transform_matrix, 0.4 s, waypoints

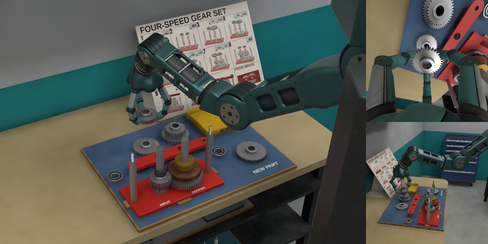R 469 446 137, 0 0 -100, -90 -44 0, 58, tips 0 -37 152, 32 19 152, -32 19 152. Base. Camera -778 336 989, 82 0 -58, 2 -100 2
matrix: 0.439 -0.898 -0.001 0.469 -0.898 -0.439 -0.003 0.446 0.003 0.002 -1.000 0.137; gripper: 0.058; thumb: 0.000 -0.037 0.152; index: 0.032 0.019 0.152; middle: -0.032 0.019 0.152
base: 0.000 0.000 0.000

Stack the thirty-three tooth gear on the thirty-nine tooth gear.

matrix: 0.440 -0.898 0.001 0.469 -0.898 -0.440 -0.002 0.446 0.002 0.000 -1.000 0.104; gripper: 0.043; thumb: 0.000 -0.022 0.147; index: 0.012 0.007 0.144; middle: -0.013 0.008 0.145
